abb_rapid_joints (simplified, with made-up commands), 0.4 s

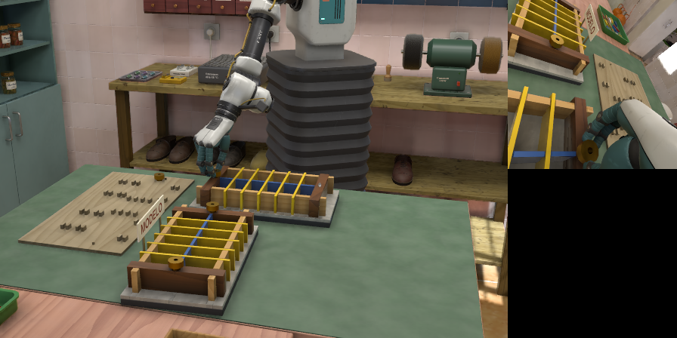R joints 19 24 82 -7 -79 54, 500 -480 84, 0 0 -100, 55 -84 0, 17, tips 8 31 123, 24 63 125, 6 63 125, -10 43 56, -22 42 51. Torso joints 441. Base. Camera 2013 -785 640, -91 25 -34, 26 97 0
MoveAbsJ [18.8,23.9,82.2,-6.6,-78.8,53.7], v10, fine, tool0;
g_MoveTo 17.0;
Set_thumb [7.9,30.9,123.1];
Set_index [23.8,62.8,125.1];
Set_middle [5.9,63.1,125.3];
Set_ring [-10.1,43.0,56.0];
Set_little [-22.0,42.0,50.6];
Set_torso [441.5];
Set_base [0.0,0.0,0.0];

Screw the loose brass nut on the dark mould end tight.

MoveAbsJ [22.6,20.7,77.3,-14.1,-84.0,63.3], v80, fine, tool0;
g_MoveTo 0.3;
Set_thumb [25.0,66.2,106.9];
Set_index [20.8,44.8,118.1];
Set_middle [5.0,43.2,115.4];
Set_ring [-10.2,43.2,55.8];
Set_little [-21.7,42.0,50.5];
